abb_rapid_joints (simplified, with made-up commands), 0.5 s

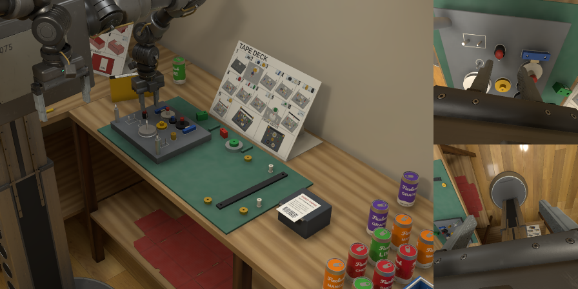R joints 130 6 -86 128 -69 35 -141, 314 -30 535, 0 0 -100, 0 -100 0, 110. L joints -35 83 -97 104 44 -16 64, -126 556 97, 0 0 -100, 22 98 0, 44. Torso joints 928. Base. Camera 1506 -687 1335, -59 57 -57, 70 72 0
T_ROB_R: MoveAbsJ [129.5,6.5,-86.4,127.7,-69.1,35.0,-140.7], v10, fine, tool0;
T_ROB_R: g_MoveTo 110.0;
T_ROB_L: MoveAbsJ [-34.9,82.6,-96.6,103.9,43.6,-16.5,63.6], v10, fine, tool0;
T_ROB_L: g_MoveTo 43.9;
Set_torso [928.0];
Set_base [0.0,0.0,0.0];

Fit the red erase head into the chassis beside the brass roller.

T_ROB_R: MoveAbsJ [129.6,6.5,-86.4,127.8,-69.1,35.0,-140.6], v10, fine, tool0;
T_ROB_L: MoveAbsJ [-22.9,94.4,-84.7,102.1,17.6,-7.6,27.4], v300, fine, tool0;
Set_base [0.0,0.1,0.0];
